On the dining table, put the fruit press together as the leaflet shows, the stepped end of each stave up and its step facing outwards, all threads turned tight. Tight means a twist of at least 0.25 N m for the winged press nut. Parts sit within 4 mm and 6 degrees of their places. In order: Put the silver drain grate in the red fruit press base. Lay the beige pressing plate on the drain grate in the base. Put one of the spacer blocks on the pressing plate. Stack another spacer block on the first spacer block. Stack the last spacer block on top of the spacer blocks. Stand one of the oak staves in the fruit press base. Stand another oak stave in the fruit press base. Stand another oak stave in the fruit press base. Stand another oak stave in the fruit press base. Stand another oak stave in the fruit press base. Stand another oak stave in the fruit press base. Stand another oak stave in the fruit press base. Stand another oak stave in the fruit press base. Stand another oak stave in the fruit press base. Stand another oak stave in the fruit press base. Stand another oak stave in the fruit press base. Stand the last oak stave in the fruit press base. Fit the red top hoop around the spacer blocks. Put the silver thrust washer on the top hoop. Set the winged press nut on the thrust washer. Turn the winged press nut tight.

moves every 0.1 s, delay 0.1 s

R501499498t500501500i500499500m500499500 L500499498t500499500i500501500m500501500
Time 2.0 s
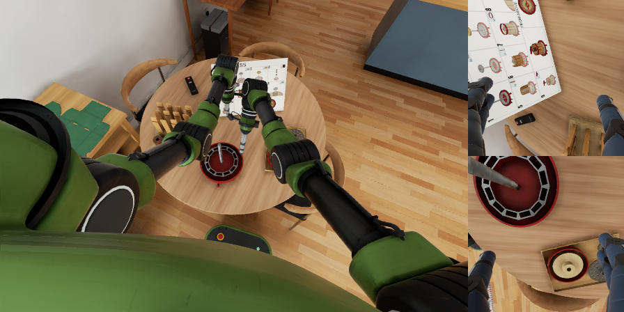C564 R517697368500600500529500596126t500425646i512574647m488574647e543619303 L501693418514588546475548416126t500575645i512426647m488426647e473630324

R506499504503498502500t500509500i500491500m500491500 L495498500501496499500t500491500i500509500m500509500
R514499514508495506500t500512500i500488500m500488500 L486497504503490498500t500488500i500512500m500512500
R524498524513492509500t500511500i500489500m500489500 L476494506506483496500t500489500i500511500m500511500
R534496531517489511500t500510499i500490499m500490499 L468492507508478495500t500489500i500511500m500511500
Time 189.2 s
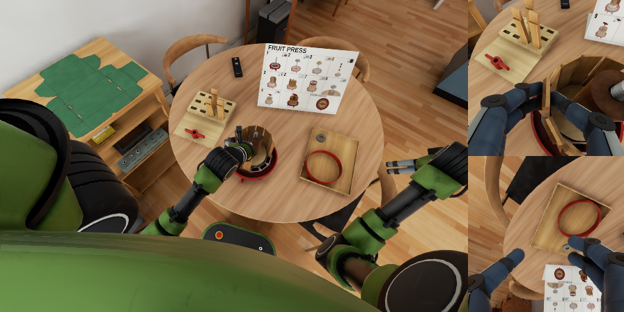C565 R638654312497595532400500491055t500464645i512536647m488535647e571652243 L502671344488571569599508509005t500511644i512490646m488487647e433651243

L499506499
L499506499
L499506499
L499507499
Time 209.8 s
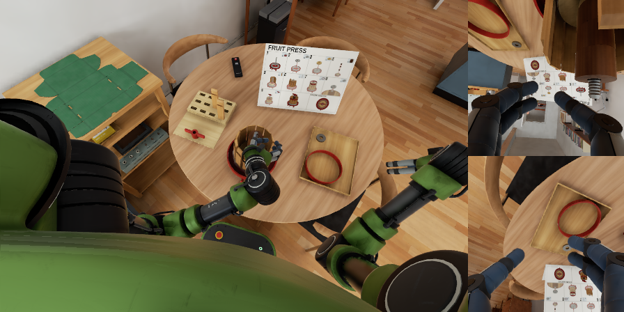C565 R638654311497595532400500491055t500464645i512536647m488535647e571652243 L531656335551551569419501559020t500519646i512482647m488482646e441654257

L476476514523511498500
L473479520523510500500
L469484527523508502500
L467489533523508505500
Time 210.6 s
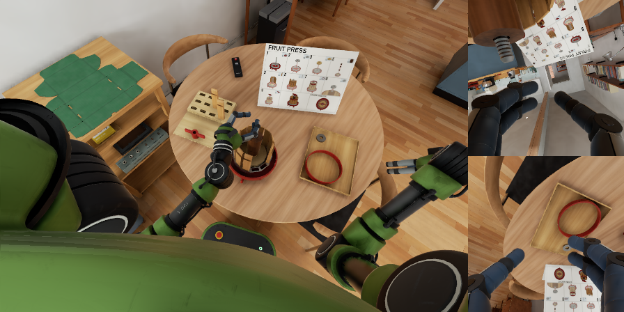C565 R638654312497595532400500491055t500464645i512536647m488535647e571652244 L511646356567518572438459567020t500519646i512482647m488482646e431649237

L462515556509513518500
L464517555505515519500
L467518550500516519500
L470518546496516518500
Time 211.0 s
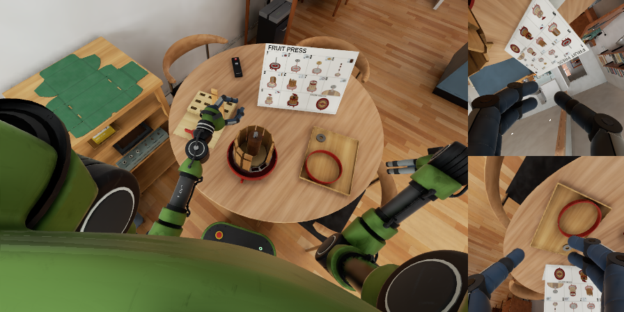C565 R638654312497595532400500491055t500464645i512536647m488535647e571652244 L500651375574527562461442572020t500519646i512482647m488482646e446652244

L472520541492515517500
L475520538489515517500
L477519535487515516500
L480517532485514515500
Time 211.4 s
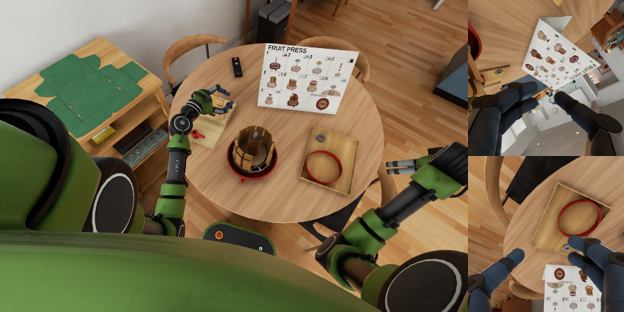C565 R638654311497595532400500491055t500464645i512536647m488535647e571652243 L492658388576547544486445583020t500519646i512482647m488482646e450654263

L482516529484514514500
L484515527483513513500
L486514525482513512500
L487514523481512511500
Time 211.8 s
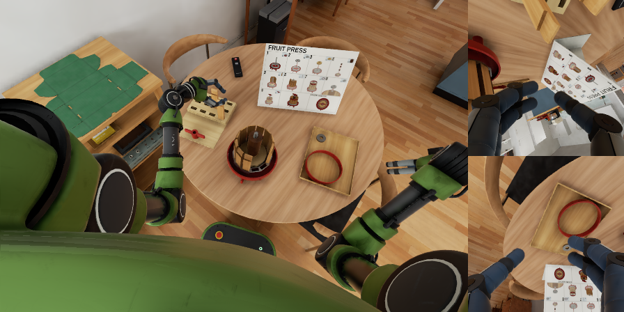C565 R638654311497595532400500491055t500464645i512536647m488535647e571652243 L487664396574563525504459591020t500519646i512482647m488482646e449652279

L489513520480511510500
L491513518479510509500
L493513515479509508500
L495513511480508507500
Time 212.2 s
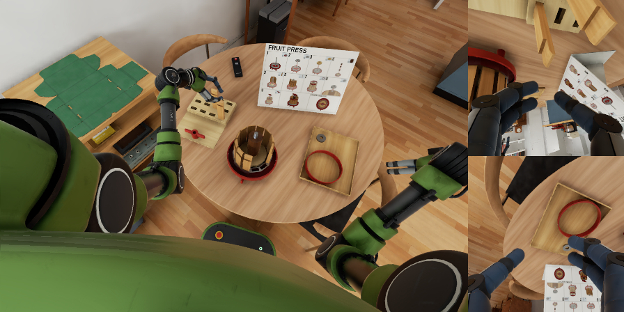C565 R638654311497595532400500491055t500464645i512536647m488535647e571652243 L483670403567574496521486597020t500519646i512482647m488482646e447644303

L497516506486505505500
L498517502492503503500
L500514499
L500507499
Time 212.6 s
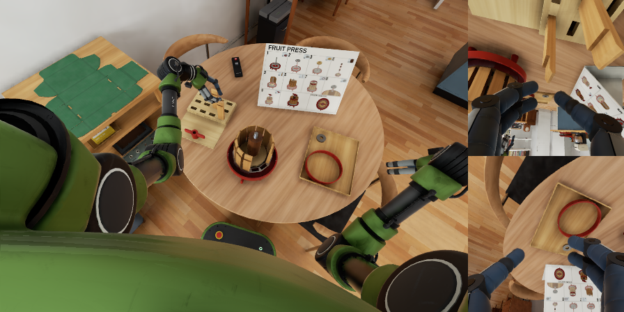C565 R638654311497595532400500491055t500464645i512536647m488535647e571652243 L482675404564575483526500597020t500519646i512482647m488482646e447640310

L500502499500500500500
hold
hold
hold
hold
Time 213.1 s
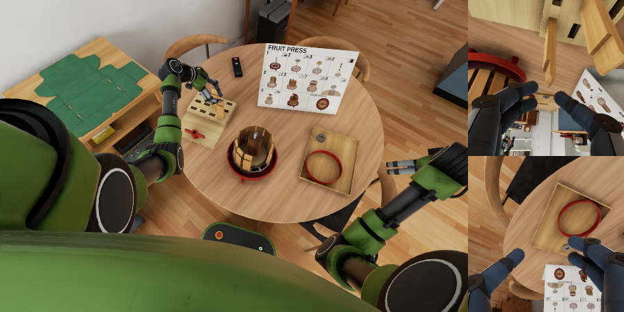C565 R638654311497595532400500491055t500464645i512536647m488535647e571652243 L482676404563575483526500596020t500519646i512482647m488482646e447639311

hold
L501498499
hold
hold
L500499499
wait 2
L501504500
L502508501
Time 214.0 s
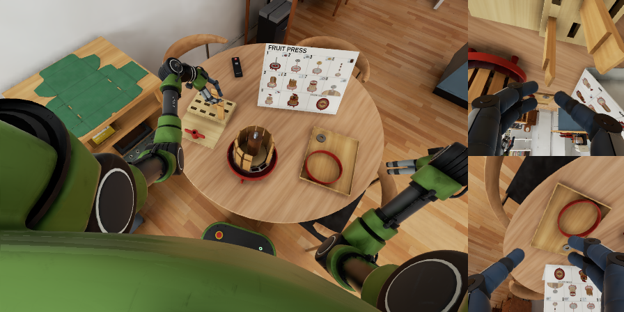C565 R638654311497595532400500491055t500464645i512536647m488535647e571652243 L482676404563575483526500596020t500519646i512482647m488482646e447639311

L502512501
L501512501
L500513499
L499513498
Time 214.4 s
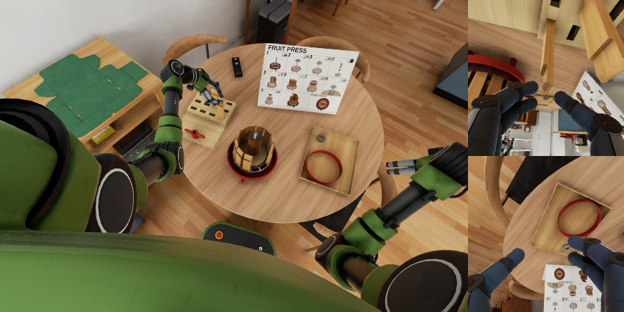C565 R638654311497595532400500491055t500464645i512536647m488535647e571652243 L483680405563575483526500596020t500519646i512482647m488482646e447639311

L499514497
L498514497
L499513497
L499512498
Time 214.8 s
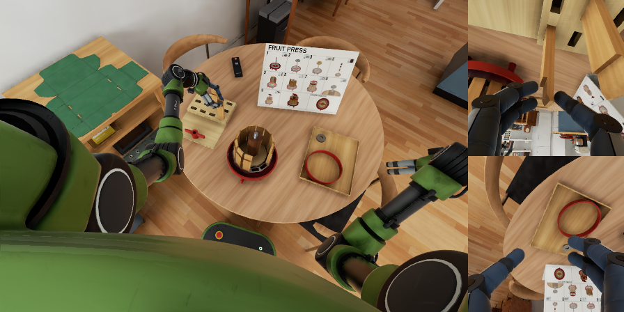C565 R638654311497595532400500491055t500464645i512536647m488535647e571652243 L482685404563575483526500596020t500519646i512482647m488482646e447639311

hold
L499503499
hold
hold
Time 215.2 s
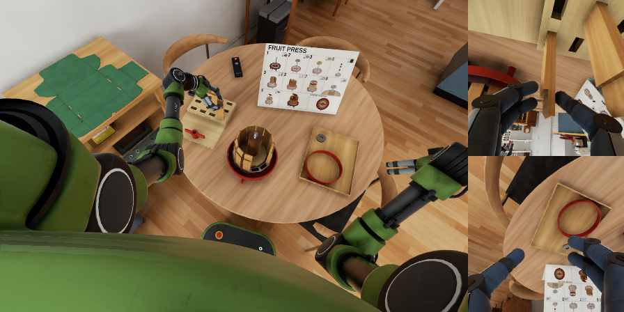C565 R638654311497595532400500491055t500464645i512536647m488535647e571652243 L482688404563575483526500596020t500519646i512482647m488482646e447639311

hold
L500500499t500495500i500505500m500503501
Lt500494500m500504501
Lt500494500i500505500m500505500
Lt500495500i500506500m500506500
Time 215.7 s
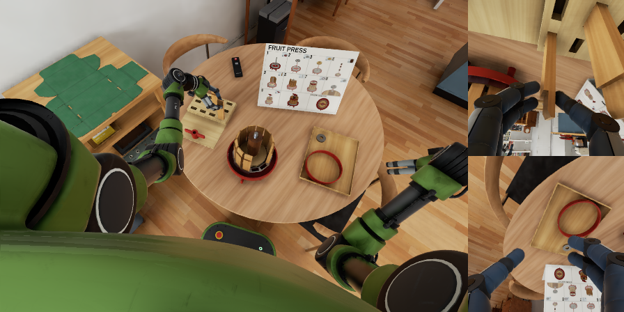C565 R638654311497595532400500491055t500464645i512536647m488535647e571652243 L482688404563575483526500596012t500515646i512485647m488485647e447639311

Lt500494497i500505498m500504498
Lt500484492i500513494m500511495
Lt500477487i500519491m500517492
Lt500480489i500518492m500515493
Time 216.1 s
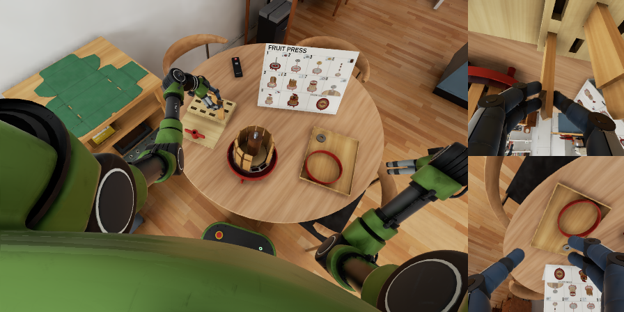C565 R638654311497595532400500491055t500464645i512536647m488535647e571652243 L482688404563575483526500596007t500511645i512487647m488488646e447639311

Lt500479489i500520491m500517492
Lm500518492
L500495499t500478488i500521490
L500487499
L500476499
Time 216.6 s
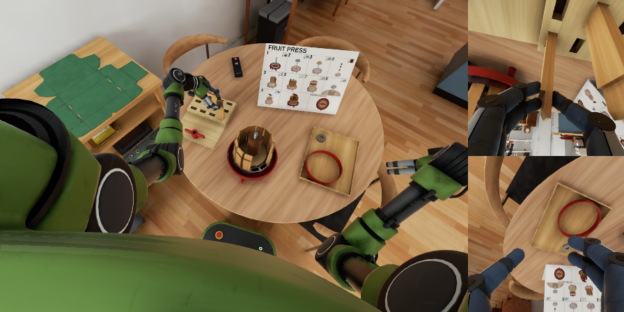C565 R638654311497595532400500491055t500464645i512536647m488535647e571652243 L482687404563575482526500596006t500511644i512487647m488488646e447639310

L500466499
L501463498505499499500
L502468496511497497500t500480490
L504473493517495496500
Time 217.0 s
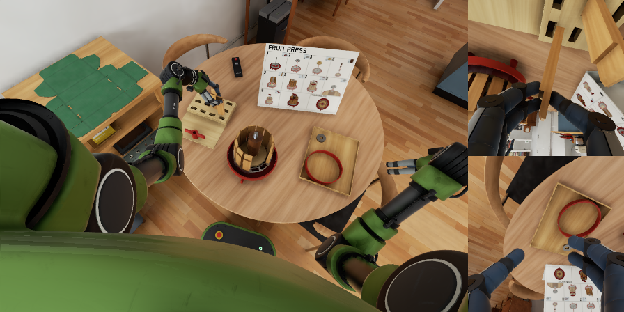C565 R638654311497595532400500491055t500464645i512536647m488535647e571652243 L483677404564576485526498597005t500510644i512486647m488489646e447641308

L507476491520494494500i500522489
L511475489522494493500
L515475486522494492500
L519474483522493491500
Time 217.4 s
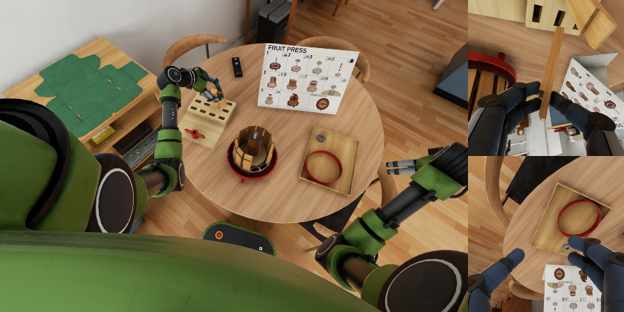C565 R638654311497595532400500491055t500464645i512536647m488535647e571652243 L485669402569572506518474595005t500510644i512487647m488489646e448648294

L522474481521492489500
L526474477520492488500
L530474474520492486500
L533473469518491485500
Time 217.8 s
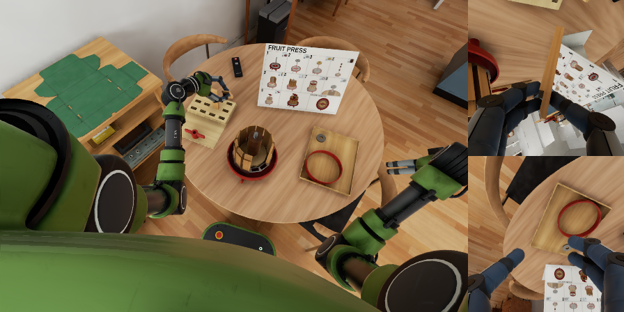C565 R638654311497595532400500491055t500464645i512536647m488535647e571652243 L492661397574562527508453588005t500510644i512487647m488489646e450651282

L538472465517490483500
L541472460514490482500
L544473455511490481500
L545476452506490481500
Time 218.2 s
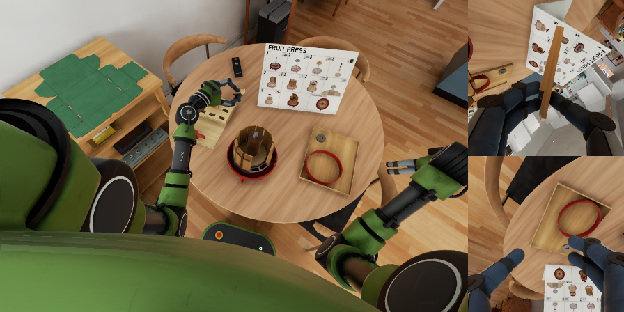C565 R638654311497595532400500491055t500464645i512536647m488535647e571652243 L504651387579541545489436576005t500510644i512487647m488489646e450654264

L545479449502490481500
L544481448498491482500
L542484446494493484500
L541487445490494487500
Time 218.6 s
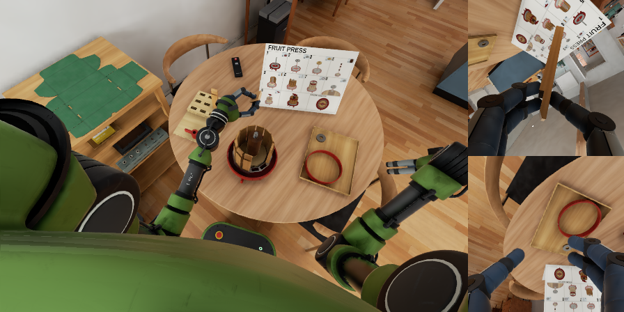C565 R638654311497595532400500491055t500464645i512536647m488535647e571652243 L521643369579520557464439571005t500510644i512487647m488489646e443653248

L539492443486496489500
L538498441483497492500t500481491i500523489
L535504439480498495500
L531509439477499498500
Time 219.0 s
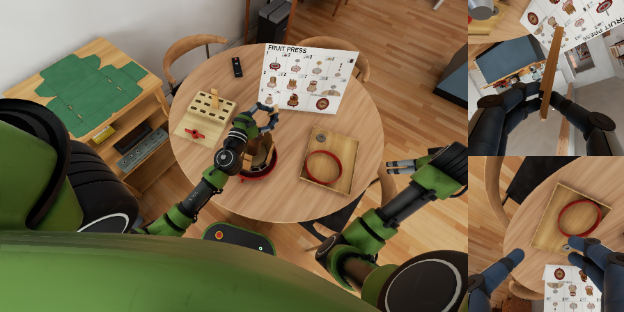C565 R638654312497595532400500491055t500464645i512536647m488535647e571652243 L535640350579519559454456577005t500510644i512487647m488489646e434652248

L525513441476500501500
L519518446476500504500
L512522452476499506500
L504526461477498508500
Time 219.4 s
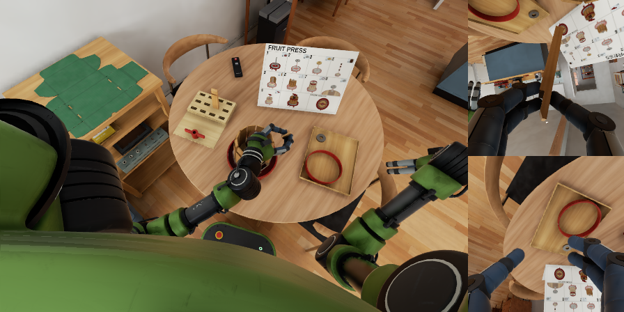C565 R638654312497595532400500491055t500464645i512536647m488535647e571652244 L543645331578535552453477585005t500510644i512487647m488490646e432652253

L496530472478496510500
L490531484479494511500t500482491m500516492
L485530496480491511500
L482527505481489511500
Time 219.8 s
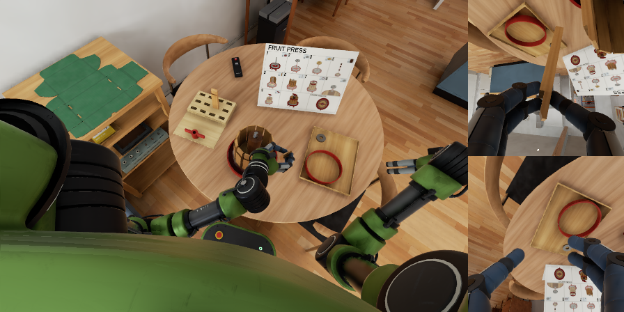C565 R638654312497595532400500491055t500464645i512536647m488535647e571652244 L542656322570556545450494586005t500510644i512487647m488490646e435653255

L481523512481487510500
L482519516483487509500
L482517519486489507500
L483515519491492505500
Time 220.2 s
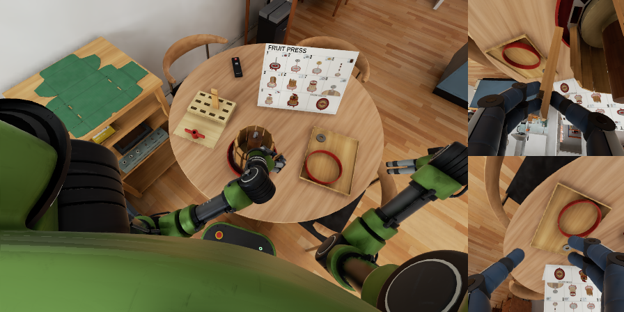C565 R638654312497595532400500491055t500464645i512536647m488535647e571652244 L536664326557572540438505578005t500510644i512487647m488490646e442654257

L484512518
L487509514498498501500i500523488
L491505508
hold
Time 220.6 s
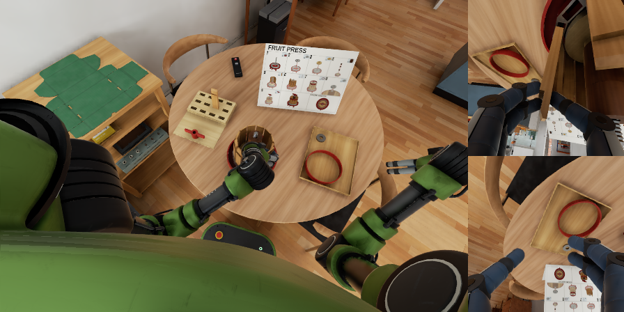C565 R638654311497595532400500491055t500464645i512536647m488535647e571652243 L531669331553576538434508575005t500510644i512487647m488490646e443654256

hold
hold
L500501501499501498500
L500502502498502495500
hold
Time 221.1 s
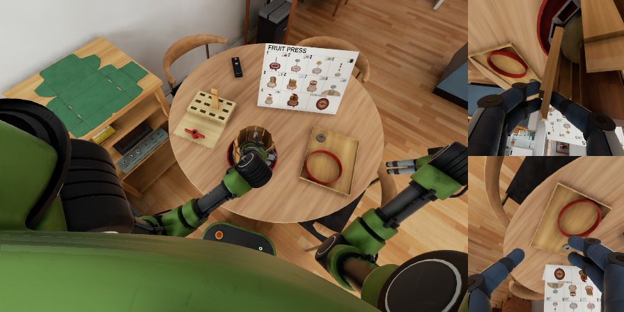C565 R638654311497595532400500491055t500464645i512536647m488535647e571652243 L531669332554576537434509575005t500510644i512487647m488490646e442654256

L499501500498501497500t500482492i500524487m500517492
hold
hold
hold
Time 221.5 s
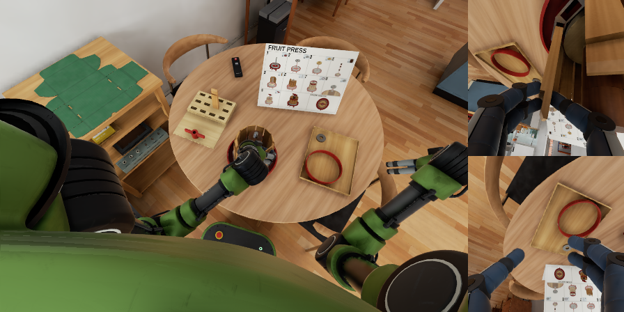C565 R638654311497595532400500491055t500464645i512536647m488535647e571652243 L531670332557575535436513575005t500511644i512487646m488490646e442654255

Li500523488m500515492
L498501500501499500500
L497503500502498499500
L497505500
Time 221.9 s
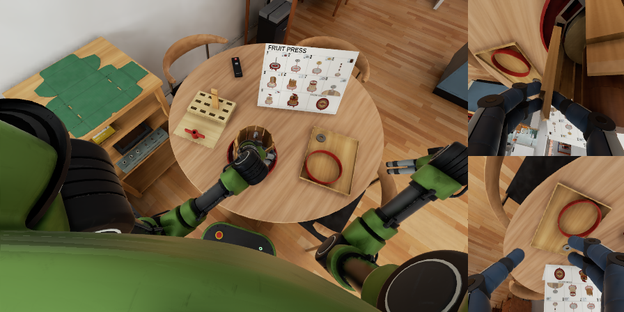C565 R638654311497595532400500491055t500464645i512536647m488535647e571652243 L531670333556575536435513575005t500511644i512487646m488490645e441654255

L498506500
L498507500500499500500
L499507499
L499507499
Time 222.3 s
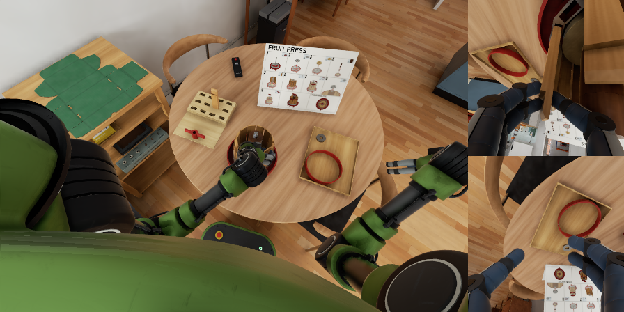C565 R638654311497595532400500491055t500464645i512536647m488535647e571652243 L530672333556574537434513574005t500511644i512487646m488490645e440653255

L499507499
L499506499
L499506499
L499506499
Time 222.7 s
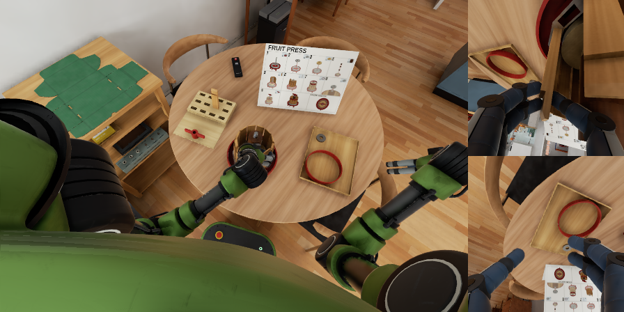C565 R638654311497595532400500491055t500464645i512536647m488535647e571652243 L530675333556574537434513574005t500511644i512487646m488490645e440653254

L500507499
L500507500
L500506500
L499505499
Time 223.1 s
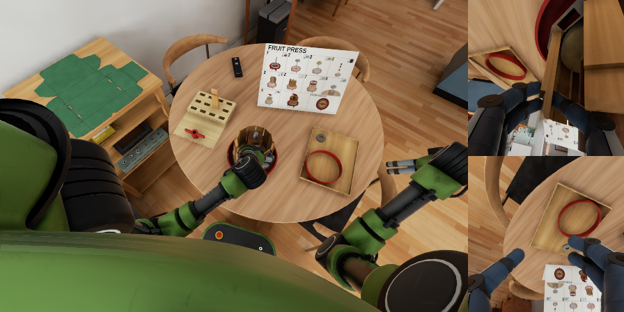C565 R638654311497595532400500491055t500464645i512536647m488535647e571652243 L530677333556574537434513574005t500511644i512487646m488490645e440653254

L499504499
L499503499
hold
hold
